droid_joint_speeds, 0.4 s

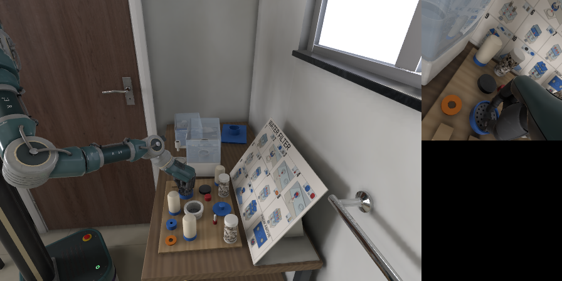R joints 0 52 -17 90 16 -54 63, 480 -438 36, 2 0 -100, 80 -60 1, 1, tips 15 35 124, 16 58 125, 7 45 65, -10 42 58, -22 41 53. Torso joints 794. Base. Camera 138 -1043 628, 53 70 -49, 80 -60 0

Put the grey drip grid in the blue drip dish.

[0.00, 0.01, -0.01, 0.00, 0.03, 0.02, -0.03, 0.97, -0.001, -0.014, 0.003, -0.002, 0.016, 0.004, 0.000, 0.000, 0.000, 0.000, 0.000, 0.000, 0.000, 0.000, 0.000, 0.000, 0.000, 0.000, 0.000]
